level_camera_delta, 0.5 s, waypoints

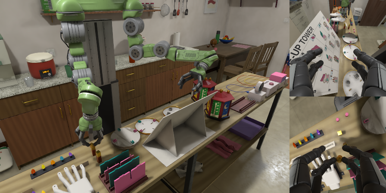R -245 561 650, -16 98 14, 96 12 26, 42, tips 18 -39 146, 18 19 147, -18 17 148, -18 -12 147. L 247 446 972, -61 57 -55, -67 0 74, 80, tips 19 48 147, 18 -48 146, -18 -48 147, -18 48 147. Base. Camera 709, 0 46 89, 100 0 0

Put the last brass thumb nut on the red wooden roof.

R615437561492409462500t500500500i500500499m500488496r500512495 L500500501500500500501t500500500i500499500m500500500r500500500 B500500500
